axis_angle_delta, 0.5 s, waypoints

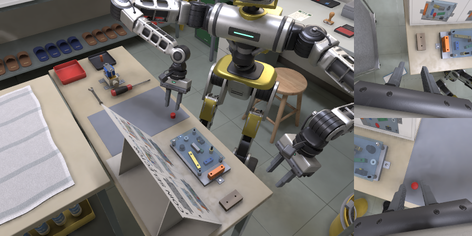R 342 -176 71, 35 1 -94, 3 -100 0, 35. L 524 265 143, 27 -27 -93, -70 -71 1, 40. Base. Camera 1008 202 803, -61 -33 -73, -47 88 0

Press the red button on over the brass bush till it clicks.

right position: -0.5 -0.2 -2.2; rotation: 0.01 -0.21 0.98 7.0
left position: 0.0 0.0 0.0; rotation: 0.70 0.18 -0.69 0.1
base: 0.0 0.0 0.0
